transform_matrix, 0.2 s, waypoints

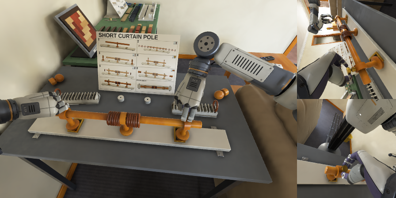R 451 -100 159, 0 0 -100, -93 36 0, 18, tips 15 31 124, 24 64 125, 7 62 125, -10 43 56, -22 42 51. L 447 367 157, 77 13 -62, -17 99 0, 17, tips 15 -25 124, 15 -68 125, 7 -45 63, -10 -42 56, -22 -42 51. Base. Camera 130 8 559, 69 7 -72, 10 -100 0
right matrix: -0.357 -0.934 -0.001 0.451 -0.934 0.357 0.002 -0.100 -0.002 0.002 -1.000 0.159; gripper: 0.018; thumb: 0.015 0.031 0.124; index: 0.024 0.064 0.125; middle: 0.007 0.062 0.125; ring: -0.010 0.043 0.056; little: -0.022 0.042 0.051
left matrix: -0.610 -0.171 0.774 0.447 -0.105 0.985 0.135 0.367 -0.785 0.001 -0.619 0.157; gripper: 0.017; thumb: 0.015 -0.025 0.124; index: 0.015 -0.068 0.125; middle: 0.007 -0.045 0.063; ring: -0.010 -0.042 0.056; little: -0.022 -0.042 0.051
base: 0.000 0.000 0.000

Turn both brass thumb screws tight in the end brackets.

right gripper: 0.003; thumb: 0.017 0.040 0.121; index: 0.023 0.058 0.123; middle: 0.006 0.059 0.123; ring: -0.011 0.043 0.056
left gripper: 0.022; thumb: 0.015 -0.021 0.124; index: 0.015 -0.072 0.125; middle: 0.007 -0.044 0.069; ring: -0.010 -0.041 0.062; little: -0.022 -0.041 0.055
